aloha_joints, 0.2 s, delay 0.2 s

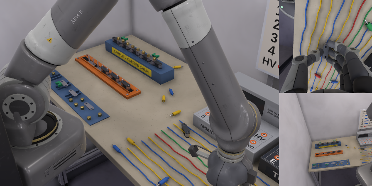R joints 43 36 -23 118 23 36 -98, 291 -419 834, 5 0 -100, 100 -1 5, 13, tips 0 -18 175, 30 14 178, 0 18 179, -30 15 178. Torso joints 748. Camera -289 -621 1557, 65 52 -55, 61 -79 -3
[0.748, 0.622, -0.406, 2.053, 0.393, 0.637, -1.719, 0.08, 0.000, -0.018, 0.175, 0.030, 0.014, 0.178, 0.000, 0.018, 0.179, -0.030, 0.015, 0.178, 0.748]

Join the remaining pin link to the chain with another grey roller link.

[0.537, 0.438, -0.495, 2.169, 0.275, 0.690, -1.520, 0.00, 0.000, -0.010, 0.173, 0.030, 0.011, 0.177, 0.000, 0.011, 0.176, -0.030, 0.012, 0.177, 0.748]
